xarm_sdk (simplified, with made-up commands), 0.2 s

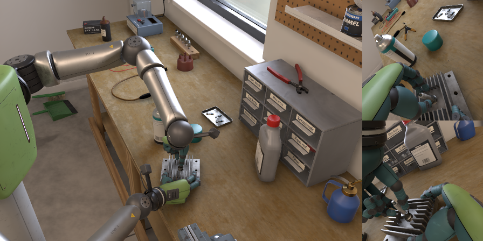R 539 171 35, -11 91 -40, 99 12 1, 79, tips 15 2 124, 23 96 126, 7 96 125, -10 43 56, -22 42 51. L 536 214 67, 0 0 -100, 32 -95 0, 16, tips 15 -31 124, 24 -62 125, 6 -62 125, -10 -40 66, -22 -39 59. Camera 682 -644 887, -13 79 -60, 99 16 -1
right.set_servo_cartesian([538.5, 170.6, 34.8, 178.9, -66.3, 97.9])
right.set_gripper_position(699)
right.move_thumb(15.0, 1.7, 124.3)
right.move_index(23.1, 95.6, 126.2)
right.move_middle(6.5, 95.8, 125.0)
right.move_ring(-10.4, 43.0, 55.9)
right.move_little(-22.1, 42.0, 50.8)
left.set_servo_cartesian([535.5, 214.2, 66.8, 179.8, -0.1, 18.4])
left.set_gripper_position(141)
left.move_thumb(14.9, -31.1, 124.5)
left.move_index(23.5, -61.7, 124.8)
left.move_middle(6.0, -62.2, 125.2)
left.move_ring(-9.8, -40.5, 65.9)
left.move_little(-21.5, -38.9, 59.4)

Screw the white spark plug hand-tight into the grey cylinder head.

right.set_servo_cartesian([538.8, 170.4, 34.2, 179.3, -66.2, 97.5])
right.set_gripper_position(565)
right.move_thumb(14.5, 12.3, 124.7)
right.move_index(22.7, 88.8, 126.9)
right.move_middle(4.8, 90.6, 125.2)
right.move_ring(-10.8, 42.5, 55.6)
right.move_little(-21.7, 42.0, 50.7)
left.set_servo_cartesian([536.2, 214.9, 66.8, 179.8, 0.1, 18.2])
left.set_gripper_position(144)
left.move_thumb(14.2, -30.9, 123.7)
left.move_middle(6.5, -62.7, 125.2)
left.move_ring(-9.8, -40.6, 65.7)
left.move_little(-21.5, -39.3, 59.2)
